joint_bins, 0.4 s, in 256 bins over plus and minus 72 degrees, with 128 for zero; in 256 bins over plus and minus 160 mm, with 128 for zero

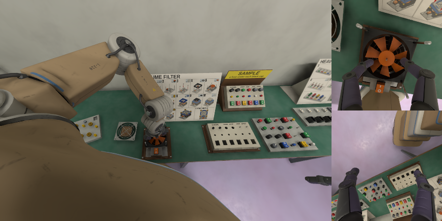R joints 148 59 -130 135 -79 27 69, 271 -365 312, 0 0 -100, 0 100 0, 126, tips 0 -74 146, 0 74 147. L joints 86 11 -127 121 -66 -27 -27, 264 191 55, 12 9 -99, 71 -70 2, 63, tips 0 41 146, 0 -39 147. Torso joints 586. Base. Head 28 55. Camera 80 32 644, 50 27 -82, 47 -88 0

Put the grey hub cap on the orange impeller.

128 128 128 128 128 128 128 255 128 128 128 128 128 128 129 128 129 130 127 129 129 140 128 128 128 128 128 128 128 128 128 128 128 128
